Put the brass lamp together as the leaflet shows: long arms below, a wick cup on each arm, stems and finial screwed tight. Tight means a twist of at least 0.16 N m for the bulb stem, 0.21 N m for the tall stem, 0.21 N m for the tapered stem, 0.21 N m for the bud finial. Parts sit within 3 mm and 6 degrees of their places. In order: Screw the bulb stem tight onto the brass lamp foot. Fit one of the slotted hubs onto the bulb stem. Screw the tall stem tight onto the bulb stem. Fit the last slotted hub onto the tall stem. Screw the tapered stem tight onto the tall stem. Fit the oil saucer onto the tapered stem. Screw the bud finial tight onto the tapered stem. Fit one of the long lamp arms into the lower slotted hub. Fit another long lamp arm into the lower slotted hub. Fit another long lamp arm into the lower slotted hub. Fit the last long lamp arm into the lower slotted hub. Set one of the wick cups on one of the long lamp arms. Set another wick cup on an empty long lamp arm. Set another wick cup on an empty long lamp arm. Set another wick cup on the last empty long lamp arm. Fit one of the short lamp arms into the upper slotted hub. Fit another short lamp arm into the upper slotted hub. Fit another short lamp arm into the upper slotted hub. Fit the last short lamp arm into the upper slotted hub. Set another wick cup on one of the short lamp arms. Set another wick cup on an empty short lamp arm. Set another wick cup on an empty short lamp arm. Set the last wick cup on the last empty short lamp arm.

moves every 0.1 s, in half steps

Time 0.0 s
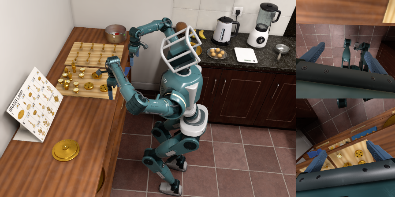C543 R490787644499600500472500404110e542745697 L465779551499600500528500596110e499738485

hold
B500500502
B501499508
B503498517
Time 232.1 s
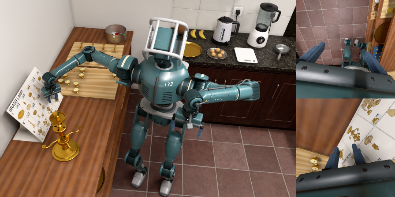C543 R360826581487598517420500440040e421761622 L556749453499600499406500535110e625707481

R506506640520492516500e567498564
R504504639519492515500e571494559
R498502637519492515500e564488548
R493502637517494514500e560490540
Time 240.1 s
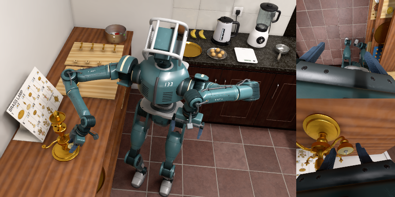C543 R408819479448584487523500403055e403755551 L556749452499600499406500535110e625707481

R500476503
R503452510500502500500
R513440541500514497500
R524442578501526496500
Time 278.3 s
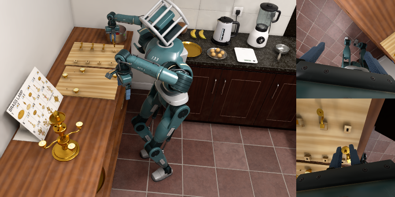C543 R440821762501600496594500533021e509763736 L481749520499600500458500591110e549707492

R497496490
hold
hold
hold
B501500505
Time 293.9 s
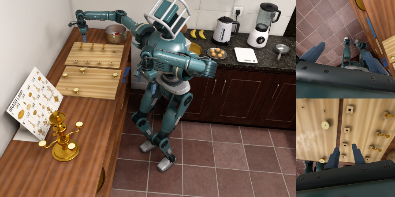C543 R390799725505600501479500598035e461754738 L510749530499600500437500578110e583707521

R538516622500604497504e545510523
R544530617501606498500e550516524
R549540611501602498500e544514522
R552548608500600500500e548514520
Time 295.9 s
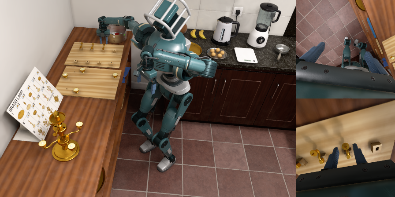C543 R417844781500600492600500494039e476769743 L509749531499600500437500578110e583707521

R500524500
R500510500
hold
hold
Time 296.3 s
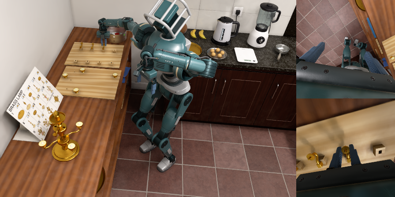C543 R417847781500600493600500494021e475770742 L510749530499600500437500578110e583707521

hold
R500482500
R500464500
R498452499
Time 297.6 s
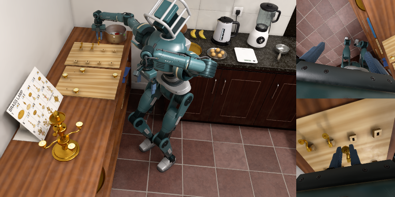C543 R409827775500600493600500494021e475762744 L509749531499600500437500578110e583707521

B501501504
B504502513
B508503527
B512505542
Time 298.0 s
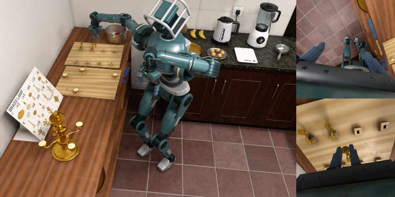C543 R403827769500600493600500498021e470762739 L513749528499600499434500575110e587707520

B515507554
B518509564
B520510570
B521511573
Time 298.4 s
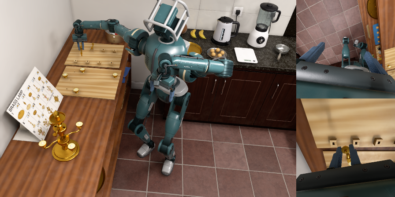C543 R374827726502600493598500519021e449762716 L533749514499600499420500559110e604707522

B520511573
B519510570
B518509565
B516507556
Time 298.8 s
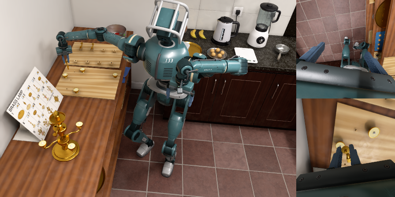C543 R356827680503600494592500539021e431762684 L554749504499600499409500542110e623707527

B512506544
B509504531
B505502517
hold
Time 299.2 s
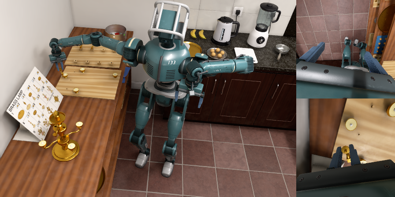C543 R352827661503600494589500546021e424762668 L563749502499600499406500534110e632707531

hold
hold
hold
hold
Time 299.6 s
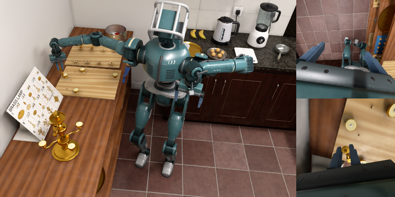C543 R352827662503600494589500546021e424762668 L563749502499600499406500535110e631707531

R501490473500482500500
R503478441500462500500
R514468409502440501500
R526462388500426500500e494494495
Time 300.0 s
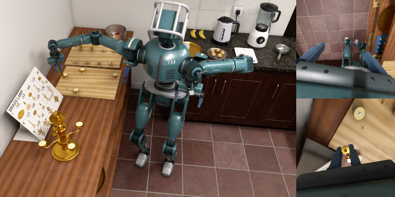C543 R353823651504600495574500567021e424760668 L563749502500600499406500535110e631707531

R537462381500420500500
R542464380500418500500
R550468383500418500500
R555470383500420500500e487494482
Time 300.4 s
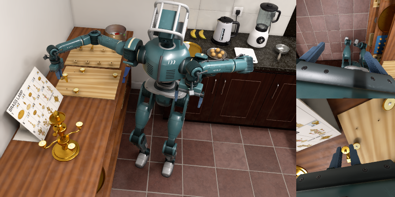C543 R363815622505600500515499599021e422758666 L563749502500600499406500535110e631707531

R560472387500420500500e483496476
R563472386498422499500e478496467
R564474388498422499500
R566476389497422500500
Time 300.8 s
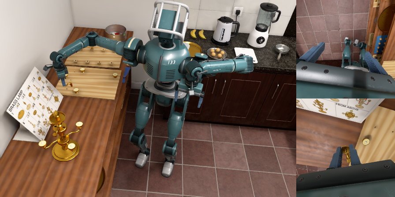C543 R376809597504600502457499590021e418757659 L563749502500600499406500535110e631707531

R569476388497422500500
R569476388500424500500
R569478391500424500500
R569478391498424499500
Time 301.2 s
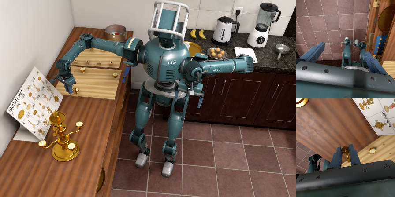C543 R391804573502600504415499552021e411753646 L563749502500600499406500535110e632707531

R569478391497424500500
R570478390497422500500
R569480388498420499500e489472399
R567480387498420499500e494472395
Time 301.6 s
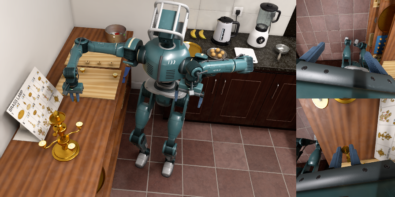C543 R406799549500600503400500495021e407749626 L563749502500600499406500535110e632707531

R561476385497418500500e503476390
R560478387498416499500e513480385
R554478382497412498500e523478385
R546478378497410498500e533484385
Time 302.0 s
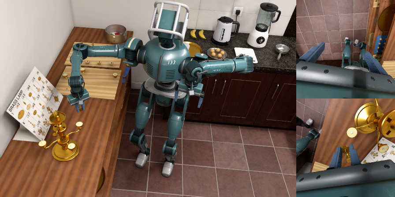C543 R418795524500600502423501436021e410744601 L563749502500600499406500535110e631707531

R529478377497408500500e544488384
R511478381497410500500
R488482393498418499500
R472490411498432499500
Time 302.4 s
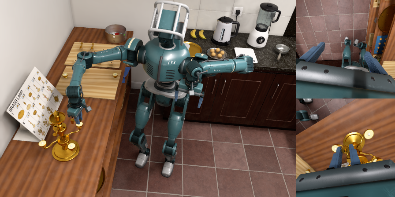C543 R420790500500600501476501403021e421742577 L563749502500600499406500535110e631707531

R468502441497456500500
R471508469499476502500
R480508489499490502500
hold
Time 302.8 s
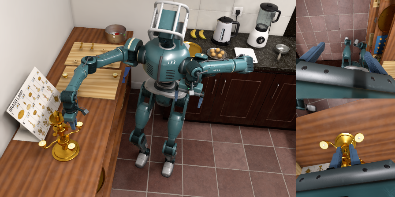C543 R415792493500600500493500400021e428743567 L563749502500600499406500535110e631707531

R497500500
R498498499500500500500
hold
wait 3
R499500502
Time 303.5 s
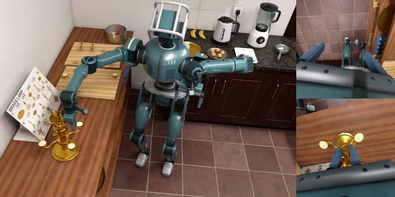C543 R415792493500600500493500400021e428743567 L563749502500600499406500535110e631707531

hold
hold
hold
R485502519500502503500
R473506534500504503500
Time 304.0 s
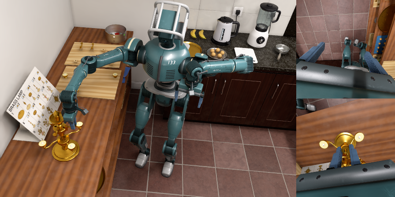C543 R414792495499600500492500400021e427743569 L563749502499600499406500535110e632707531

R473504534500504503500
R483504522500504503500
R493506509
R498510503
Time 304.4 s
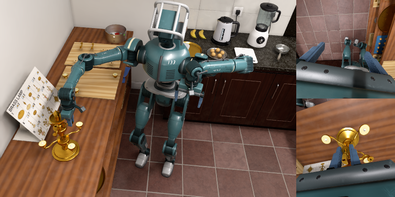C543 R410793500497600500489500401021e423744574 L563749502499600499406500535110e632707531

R499514502
R499514502
R500510500
hold
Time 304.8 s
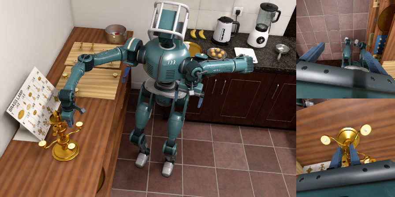C543 R409796500497600500489500401021e422745574 L563749502500600499406500535110e632707531

hold
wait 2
R500510500
R502520501
R502516501
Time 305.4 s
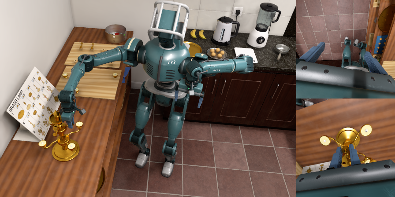C543 R409798500497600500489500401021e422746574 L563749502500600499406500535110e631707531

hold
hold
hold
hold
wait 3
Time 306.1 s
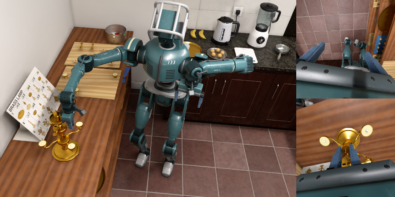C543 R409799500497600500489500401021e422746574 L563749502500600499406500535110e631707531

hold
hold
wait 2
R500500500500500500514
hold
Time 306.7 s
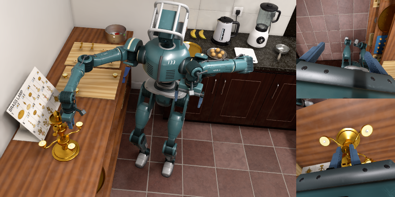C543 R410799500497600500490500401026e422746574 L563749502500600499406500535110e631707531

hold
hold
R500492500
R500472500
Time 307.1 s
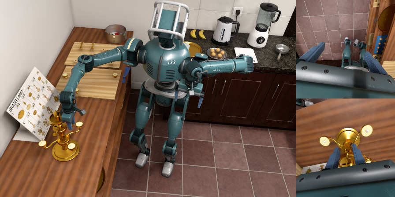C543 R410798500497600500489500401035e422746574 L563749502500600499406500535110e632707531

R508454506500504500500
R524452527501516498500
R532460553500528497500
R520478587498542499500
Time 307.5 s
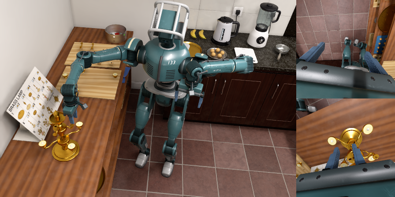C543 R414789506498600500479500402035e419742580 L563749502499600499406500535110e632707531

R495494609500548500500
R469504606500546500500
R455506585501540498500e474502584
R458506559503528500500
